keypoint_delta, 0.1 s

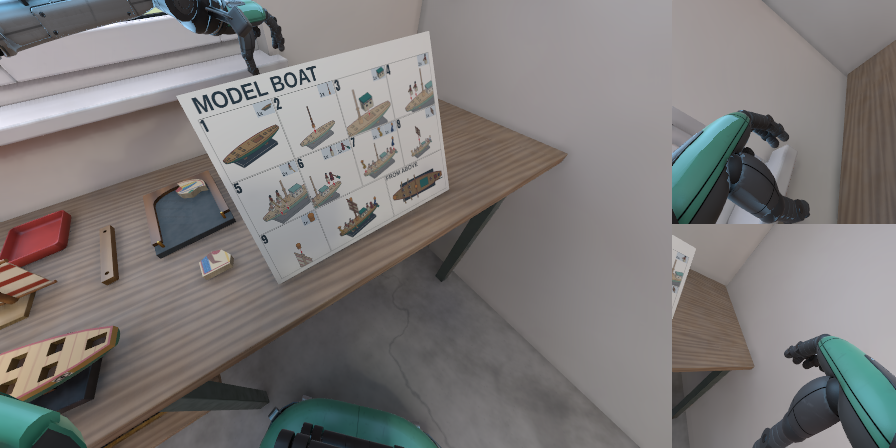R 387 18 126, 17 94 30, 16 -33 93, 96, tips 15 -12 123, 21 106 124, 4 106 125, -13 107 122, -28 104 102. L -165 147 610, 4 87 49, -51 44 -74, 73, tips 15 -3 125, 24 -91 126, 6 -91 125, -10 -41 66, -21 -39 59. Base. Camera 365, -5 77 63, 100 6 0

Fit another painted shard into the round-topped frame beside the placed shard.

R500500500t500500500 L488530480479495511522503490t500500500i500500500l499500500 B500500500
